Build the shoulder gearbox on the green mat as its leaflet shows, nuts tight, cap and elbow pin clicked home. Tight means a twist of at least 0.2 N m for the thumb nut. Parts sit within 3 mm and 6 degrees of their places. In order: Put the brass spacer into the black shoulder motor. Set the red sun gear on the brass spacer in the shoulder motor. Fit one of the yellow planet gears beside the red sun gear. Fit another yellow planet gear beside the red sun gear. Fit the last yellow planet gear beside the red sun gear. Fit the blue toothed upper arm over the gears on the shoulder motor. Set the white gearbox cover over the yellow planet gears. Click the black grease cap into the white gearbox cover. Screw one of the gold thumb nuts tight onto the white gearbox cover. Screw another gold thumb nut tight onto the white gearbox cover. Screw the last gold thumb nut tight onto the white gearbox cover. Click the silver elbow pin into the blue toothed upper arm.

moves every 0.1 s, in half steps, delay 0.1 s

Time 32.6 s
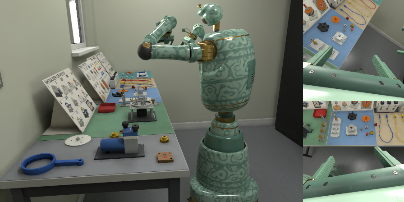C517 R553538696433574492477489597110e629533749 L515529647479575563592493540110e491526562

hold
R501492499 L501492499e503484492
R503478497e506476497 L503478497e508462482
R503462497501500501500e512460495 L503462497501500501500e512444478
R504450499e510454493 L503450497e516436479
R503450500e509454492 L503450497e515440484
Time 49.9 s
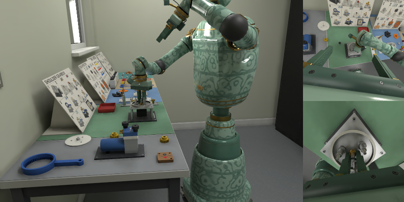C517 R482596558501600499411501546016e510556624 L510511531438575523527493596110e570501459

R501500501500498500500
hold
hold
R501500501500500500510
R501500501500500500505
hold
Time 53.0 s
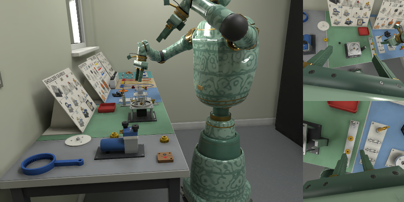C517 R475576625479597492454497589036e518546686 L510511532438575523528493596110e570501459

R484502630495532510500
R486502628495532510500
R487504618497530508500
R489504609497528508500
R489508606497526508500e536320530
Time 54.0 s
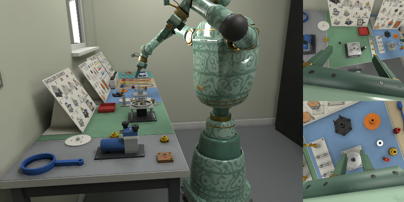C517 R468582694458590507515499599036e546493713 L510511532438575523527493596110e570501459

R489540620504532510500
R490544619505532512500
R492546617505532512500
R490544616504532510500
R492538597503528509500
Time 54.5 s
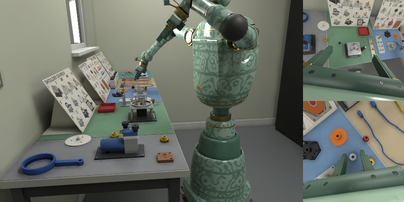C517 R465594728453585524544499590036e545501714 L510511532438575523527493596110e570501459

R495530571503520509500
R497518541503512506500
R499508517501506501500
hold
hold
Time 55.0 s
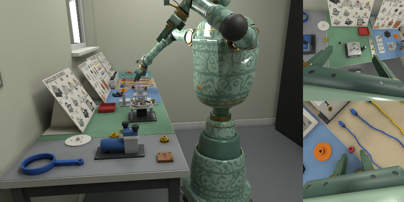C517 R464598739453583530553500585036e545506715 L510511532438575523527493596110e570501459

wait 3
R499500499
hold
hold
R501500499
hold
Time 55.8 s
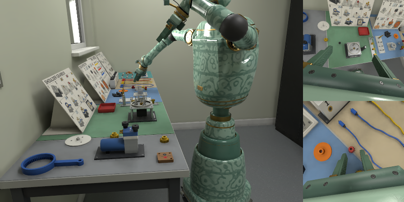C517 R464598738453583530553500585036e545507715 L510511532438575523527493596110e570501459

R497502500
R481514504499500501500
R469528507499498501500
R467534509499498501500
R473532506499498501500
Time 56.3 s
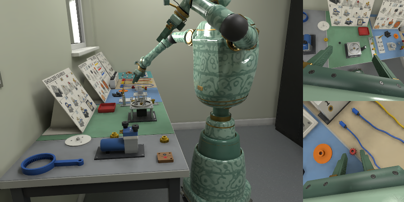C517 R460601739452583529552501585036e544513715 L510511532438575523527493596110e570501459

R483530505
R491526503
R497516503
hold
hold
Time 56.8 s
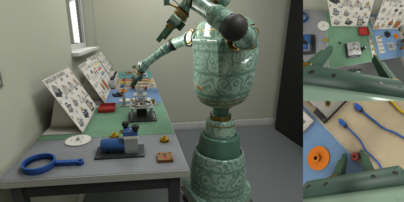C517 R456609741452583528552501586036e542525713 L510511532438575523527493596110e570501459

hold
hold
R500500500500500500464
hold
hold
hold
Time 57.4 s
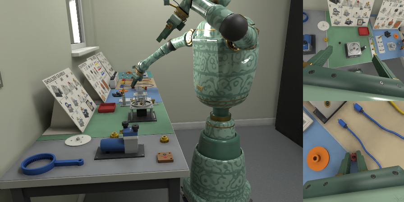C517 R456609741452583528552501586017e542525713 L510511532438575523527493596110e570501459

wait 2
R502478487500498500500
R504456469500494500500
R509442439500490500500
R513436411500486500500
R513434400499484499500
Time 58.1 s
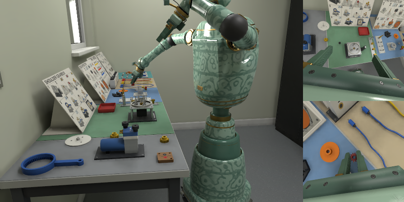C517 R457597728449582525545501589017e544511715 L510511532438575523527493596110e570501459

R515434399497484500500
R514434397499484501500e514448500
R514434397500484500500
R512436396499482499500
R512440393499482499500
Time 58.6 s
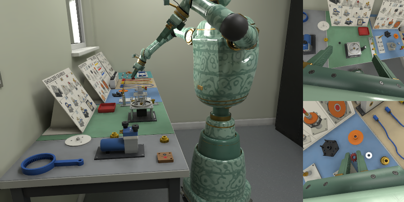C517 R460581703447583518533501594017e546499715 L510511532438575523527493596110e570501459

R514448389500484500500
R515454387500484500500
R515462385500482500500
R516470379499482501500
R516480379499484501500
